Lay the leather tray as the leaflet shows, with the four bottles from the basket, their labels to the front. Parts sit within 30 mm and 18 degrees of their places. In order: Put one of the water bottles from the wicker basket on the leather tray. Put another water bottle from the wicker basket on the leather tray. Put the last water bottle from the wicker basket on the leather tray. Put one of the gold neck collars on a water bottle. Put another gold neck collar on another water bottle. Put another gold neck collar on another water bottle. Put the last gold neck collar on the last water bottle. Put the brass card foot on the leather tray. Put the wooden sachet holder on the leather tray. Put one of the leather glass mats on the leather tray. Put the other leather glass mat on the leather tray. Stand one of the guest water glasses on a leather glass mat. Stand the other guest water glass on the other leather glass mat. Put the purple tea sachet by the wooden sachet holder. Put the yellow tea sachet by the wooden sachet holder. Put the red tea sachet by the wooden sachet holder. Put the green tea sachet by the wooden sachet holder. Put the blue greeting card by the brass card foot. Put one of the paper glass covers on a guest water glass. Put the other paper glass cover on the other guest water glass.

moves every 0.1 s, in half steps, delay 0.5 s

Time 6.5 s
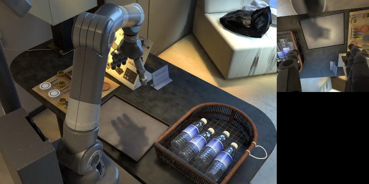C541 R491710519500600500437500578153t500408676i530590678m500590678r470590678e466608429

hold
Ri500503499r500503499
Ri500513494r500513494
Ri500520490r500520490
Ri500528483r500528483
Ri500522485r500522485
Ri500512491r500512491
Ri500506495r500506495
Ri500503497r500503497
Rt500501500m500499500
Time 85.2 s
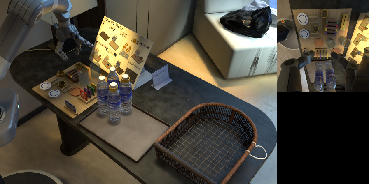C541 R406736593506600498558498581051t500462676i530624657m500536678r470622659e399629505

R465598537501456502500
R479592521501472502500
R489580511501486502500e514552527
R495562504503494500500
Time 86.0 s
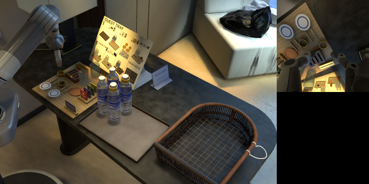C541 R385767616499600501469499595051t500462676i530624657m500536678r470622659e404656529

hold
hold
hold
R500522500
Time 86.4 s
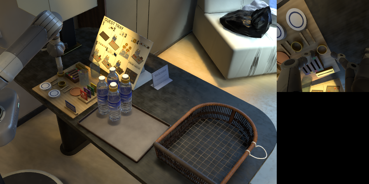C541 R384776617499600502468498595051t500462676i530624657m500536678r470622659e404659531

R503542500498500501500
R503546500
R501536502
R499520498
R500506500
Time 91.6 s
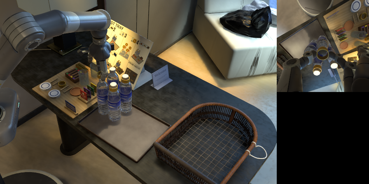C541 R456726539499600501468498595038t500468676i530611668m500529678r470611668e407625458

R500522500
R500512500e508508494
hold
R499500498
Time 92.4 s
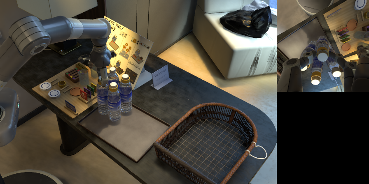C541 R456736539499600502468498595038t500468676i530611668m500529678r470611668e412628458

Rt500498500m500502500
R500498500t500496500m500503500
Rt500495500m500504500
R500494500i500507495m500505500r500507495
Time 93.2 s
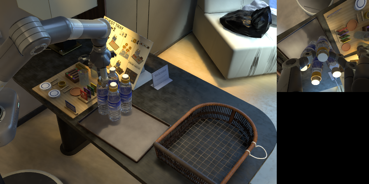C541 R455736539499600502468498595043t500465676i530611668m500532678r470611668e412628458

R406520532504520492500i500502498r500502498
R400542534504522492500i500503497r500505496e464474522
R401554536504524492500e474482535
R405556540504524492500e479486549
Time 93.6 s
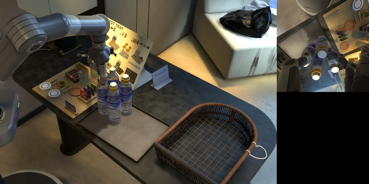C541 R454730540500600503470497595051t500462676i530622660m500536678r470622660e409626458

R413556547503522490500r500501499e485494562
R421554551503522490500e494502570
R429552555504520492500e505514572
R436548557502520493500e510522578
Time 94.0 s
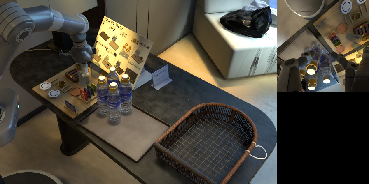C541 R433736547507600504486497599051t500462676i530624658m500536678r470623659e400619462

R441548561502520493500e506528586
R444548568501520492500e502534594
R448550573501520492500
R449552577501520492500
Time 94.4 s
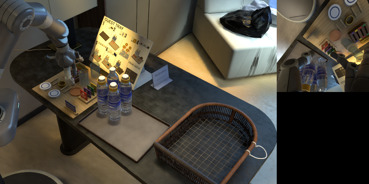C541 R415748558515599504503496600051t500462676i530625657m500536678r470625657e397618476

R450552576501518492500
R457548569501516492500
R466542554501514492500
R477534535501508494500
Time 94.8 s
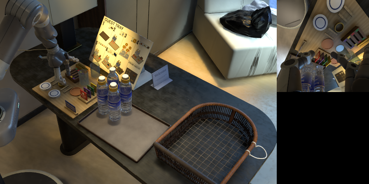C541 R402759572521598502518495598051t500462676i530625657m500536678r470625657e398624495

R486526521502504499500
R495512509
hold
R500500500
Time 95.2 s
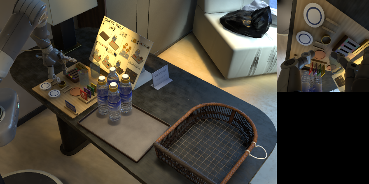C541 R392771589528596497532493595051t500462676i530625657m500536678r470625657e394638521

R500500500
R502504499
R503524500e509518511
R504542502e510530520
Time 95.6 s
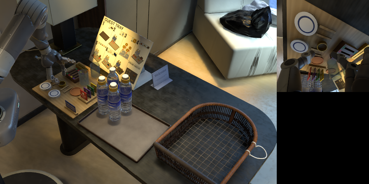C541 R390775592528596497534493594051t500462676i530625657m500536678r470625657e393641525

R502546503e506530521
R500534500e502522516
R499518498502500499500e502512509
hold
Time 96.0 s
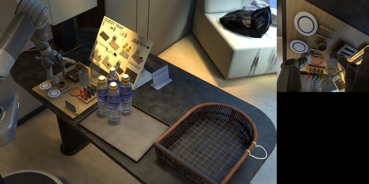C541 R390776592528596498534492594051t500462676i530625657m500536678r470625657e394641526

hold
Rm500499500
Rt500504500m500495500
hold
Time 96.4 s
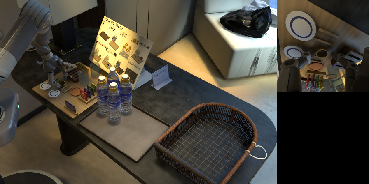C541 R390785592528596497534493594051t500462676i530625657m500536678r470625657e395647530

Rt500504500m500495500
Rt500504500m500495500
Rt500504500m500495500
Rt500504500m500495500
Rt500499500m500499500
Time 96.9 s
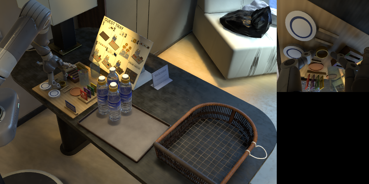C541 R390785592528596497534493594046t500463676i530625657m500532678r470625657e395648530

Rt500502500i500497503m500496499r500497502
R503486500i500493506r500495504
R502462499t500504500i500493506m500496499r500493506
R509432495t500504499m500496499r500493505
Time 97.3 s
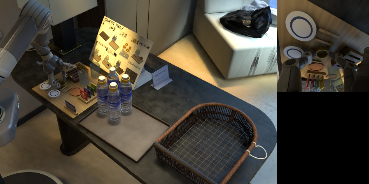C541 R390785592528596497534493594040t500465676i530625657m500528678r470625657e395648530

R520408490500498500500i500495504r500492506
R539398482500496500500i500495503m500495499r500494504
R559398472500496500500i500496503r500496503e504442424
R574408465497494500500i500497502e509450420
R585420460497492500500i500497502
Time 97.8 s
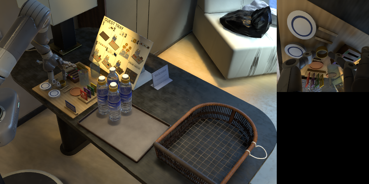C541 R391779592528596498534492594038t500466676i530619662m500527678r470619662e394642526

R594432458498492501500
R599438454500492500500
R600442453500490500500
R600444453500490500500
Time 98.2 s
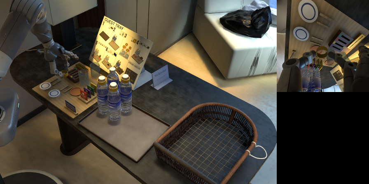C541 R399760589529596499531491595037t500467676i530614666m500527678r470612666e394631514

R601446455499492498500e509486443
R601446455499492498500
R601446455500490500500
R599448454500490500500
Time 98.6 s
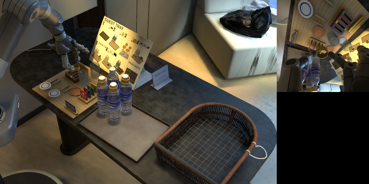C541 R419744579529596501525492597037t500467676i530611667m500527678r470611667e395623497

R591456458499492498500
R579464465499494498500
R561476471500494500500
R543490480500496500500
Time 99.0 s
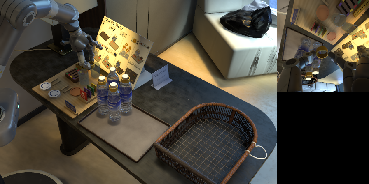C541 R441731569529596503517492598037t500467676i530611667m500527678r470611667e396619483

R526498488
R510500497499500498500
hold
hold
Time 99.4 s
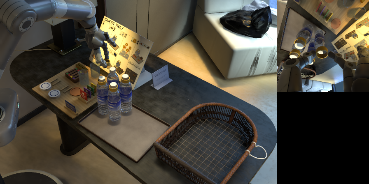C541 R461721560528596505511492599037t500467676i530611667m500527678r470611667e398619475

R499502498
R498516501
R498530504
R499530506e518512504
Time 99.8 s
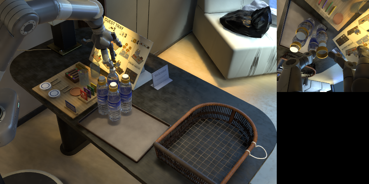C541 R467720557528596505509492599037t500467676i530611667m500527678r470611667e400620474

R500524503
R499522498
R497524500
R500526500
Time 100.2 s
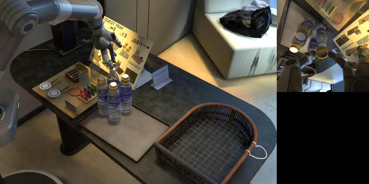C541 R467722557528596505509492599037t500467676i530611667m500527678r470611667e401620474

R502528499
R500526500
R500522500
hold
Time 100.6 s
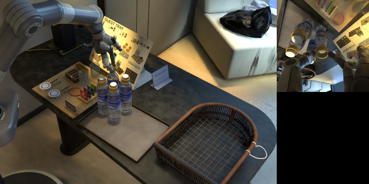C541 R467728557528596505509493599037t500467676i530611667m500527678r470611667e404622475

R499504498
hold
hold
Rt500502500m500497499
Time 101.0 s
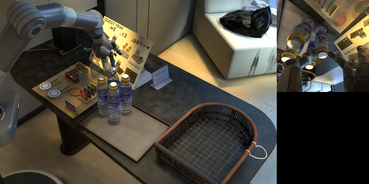C541 R467734558529596505509492599037t500467676i530611667m500527678r470611667e406624476

R500502500t500501500m500499500
R500500500t500499500m500501500
Rt500498500m500502500
R500498500t500496500m500503500
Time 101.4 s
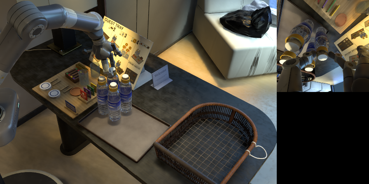C541 R467735557529596505509492599038t500466676i530611667m500527678r470611667e406624476

R500494500t500495500m500504500
R500474503t500488500i500507495m500514500r500507495
R493454510498496501500t500481500i500510493m500521500r500510493
R471452540498486504500t500475500i500511492m500526500r500510492
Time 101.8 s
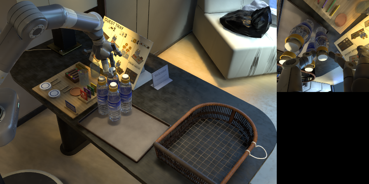C541 R467735557529596505509492599039t500466676i530611667m500528678r470611667e406624476

R448464573499476508500t500480500i500507494m500521500r500507494
R434486594497468510500t500488500m500513499r500503497e516522538
R430500599496466511500i500502498r500503497e525532549
R428510601496466511500e525538562
